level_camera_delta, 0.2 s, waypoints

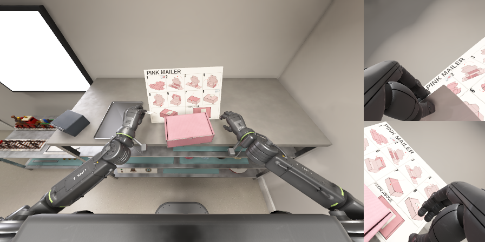R 195 445 344, -13 77 63, -27 -64 72, 27, tips 13 20 104, 18 58 105, 3 59 105, -11 59 102, -23 59 92. L -168 395 363, 15 51 85, -12 86 -49, 0, tips 13 -34 104, 17 -42 106, 3 -44 104, -10 -41 102, -23 -40 92. Base. Head 0 52. Camera 1453, 0 78 62, 100 0 0

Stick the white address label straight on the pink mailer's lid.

R496504529488493482491t500504499i500498499m500499499r500494500l500497500 L567504502503490503500t502492497i500507497m500503498r500501500l500500500 B500500500
